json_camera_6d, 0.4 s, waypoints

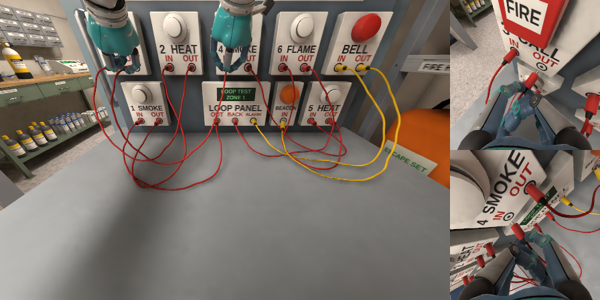R 4 -209 377, -12 32 94, -12 93 -33, 0, tips 0 24 80, 8 0 124, 0 -5 96, -9 0 123. L -254 -208 377, -39 24 89, 31 -87 37, 0, tips 0 -24 80, 8 0 124, 0 5 96, -8 0 124. Base. Head 0 32. Camera 246, 0 -85 -53
{"right": {"position": [0.004, -0.209, 0.377], "rotation": [0.985, 0.152, 0.077, -0.118, 0.935, -0.335], "gripper": 0.000, "thumb": [0.000, 0.024, 0.080], "index": [0.008, 0.000, 0.124], "middle": [0.000, -0.005, 0.096], "ring": [-0.009, 0.000, 0.123]}, "left": {"position": [-0.254, -0.208, 0.377], "rotation": [-0.868, -0.422, -0.263, 0.312, -0.874, 0.371], "gripper": 0.000, "thumb": [0.000, -0.024, 0.080], "index": [0.008, 0.000, 0.124], "middle": [0.000, 0.005, 0.096], "ring": [-0.008, 0.000, 0.124]}, "base": [0.000, 0.000, 0.000], "head": [0.000, 0.556]}

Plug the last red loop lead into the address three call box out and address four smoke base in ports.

{"right": {"position": [0.006, -0.219, 0.388], "rotation": [0.985, 0.155, 0.071, -0.119, 0.925, -0.361], "gripper": 0.000, "thumb": [0.000, 0.023, 0.085], "index": [0.002, 0.000, 0.120], "middle": [0.000, -0.012, 0.086], "ring": [-0.003, 0.000, 0.120]}, "left": {"position": [-0.251, -0.217, 0.389], "rotation": [-0.868, -0.421, -0.262, 0.298, -0.865, 0.403], "gripper": 0.000, "thumb": [0.000, -0.023, 0.085], "index": [-0.003, 0.000, 0.118], "middle": [0.000, 0.012, 0.086], "ring": [0.003, 0.000, 0.118]}, "base": [0.000, 0.000, 0.000], "head": [0.000, 0.555]}
